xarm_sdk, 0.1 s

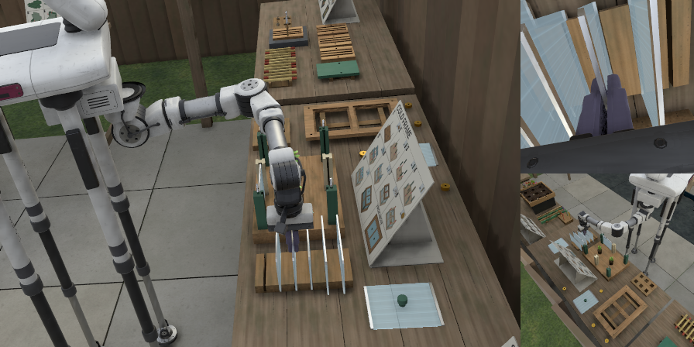R 585 -432 100, 0 0 -100, -97 26 0, 3. Base. Camera 363 -1466 1058, 13 82 -56, 97 -23 -11
arm.set_servo_cartesian([584.5, -431.5, 99.8, -180.0, 0.3, -105.2])
arm.set_gripper_position(26)
base.move(0.0, 0.0, 0.0)

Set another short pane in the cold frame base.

arm.set_servo_cartesian([584.5, -431.5, 104.8, -179.9, 0.3, -105.2])
arm.set_gripper_position(0)
base.move(-0.1, 0.1, 0.0)
